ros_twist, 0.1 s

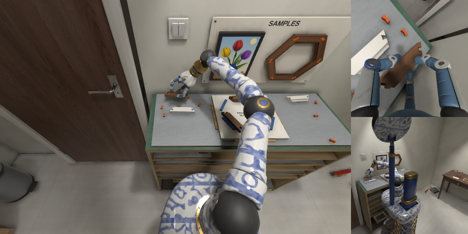R 651 149 85, -2 59 -81, 96 24 15, 36, tips 0 -28 146, 18 10 144, -24 16 146. Base. Head 0 52. Camera 17 152 662, 62 0 -78, 0 -100 0

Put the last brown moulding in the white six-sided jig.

twist: {linear: {x: -0.041, y: -0.236, z: 0.015}, angular: {x: -0.28, y: 0.07, z: -1.40}}
gripper: {position: 0.021}
thumb: {thumb_x: 0.000, thumb_y: 0.000, thumb_z: 0.000}
index: {index_x: 0.000, index_y: 0.000, index_z: 0.000}
middle: {middle_x: 0.000, middle_y: 0.000, middle_z: 0.000}
cmd_vel: {linear: {x: 0.000, y: 0.000}, angular: {z: 0.00}}
head: {pan: 0.00, tilt: 0.00}
